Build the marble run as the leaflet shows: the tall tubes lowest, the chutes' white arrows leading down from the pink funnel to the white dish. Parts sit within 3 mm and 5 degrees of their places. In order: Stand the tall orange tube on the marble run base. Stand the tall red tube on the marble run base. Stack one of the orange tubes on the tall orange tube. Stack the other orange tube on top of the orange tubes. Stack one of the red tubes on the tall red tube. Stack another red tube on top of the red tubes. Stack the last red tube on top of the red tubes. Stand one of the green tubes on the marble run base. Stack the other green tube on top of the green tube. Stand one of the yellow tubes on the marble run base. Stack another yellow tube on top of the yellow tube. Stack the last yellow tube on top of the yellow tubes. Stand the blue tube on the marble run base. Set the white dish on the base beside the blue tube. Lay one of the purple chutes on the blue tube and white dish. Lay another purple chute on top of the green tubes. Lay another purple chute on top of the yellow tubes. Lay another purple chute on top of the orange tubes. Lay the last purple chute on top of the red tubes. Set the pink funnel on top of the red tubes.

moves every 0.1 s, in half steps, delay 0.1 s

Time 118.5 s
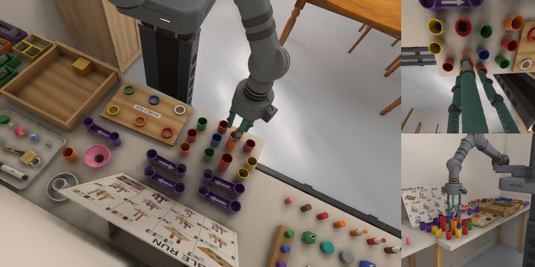C560 R547665349500600500404500474049e514548373

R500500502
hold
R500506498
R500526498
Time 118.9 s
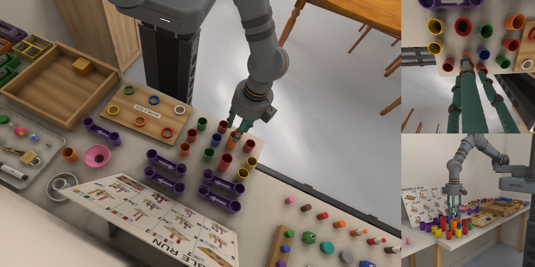C560 R547665349500600500403500474049e514548373

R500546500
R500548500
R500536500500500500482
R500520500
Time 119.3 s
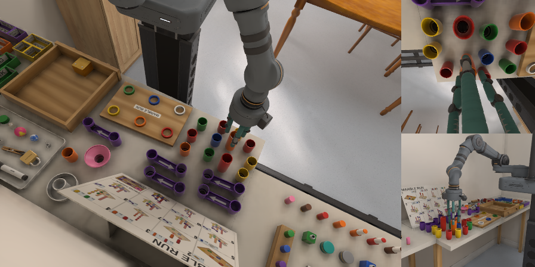C560 R547674349500600500403500474049e516554372

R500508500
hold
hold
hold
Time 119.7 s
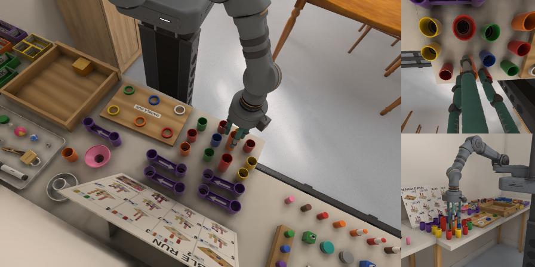C560 R547676349500600500403500474044e517556371

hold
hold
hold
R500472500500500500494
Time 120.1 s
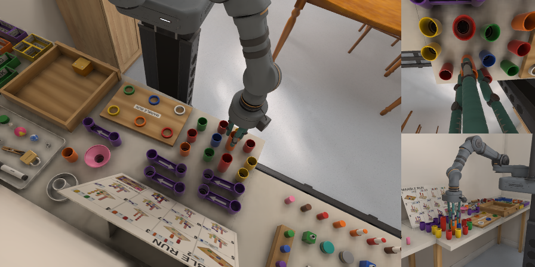C560 R547676349500600500403500474034e517556371

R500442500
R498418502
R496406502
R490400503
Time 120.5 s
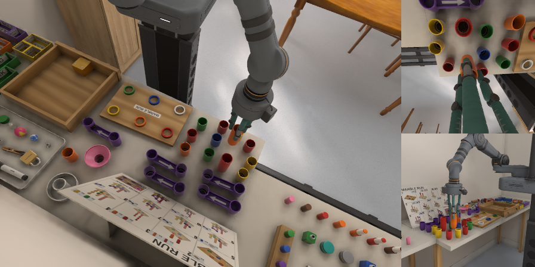C560 R547662349500600499404500474034e514548373

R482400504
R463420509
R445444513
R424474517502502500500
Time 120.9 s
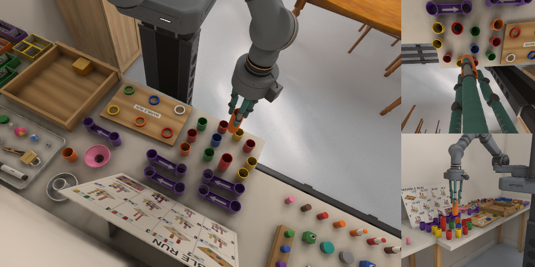C560 R539642351500600499403500474034e502531379

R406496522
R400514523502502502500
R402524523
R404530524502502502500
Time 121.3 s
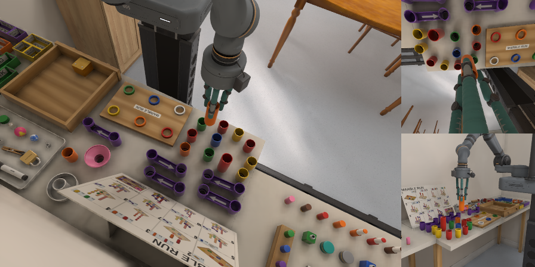C560 R521643356500600500403500475034e491527382

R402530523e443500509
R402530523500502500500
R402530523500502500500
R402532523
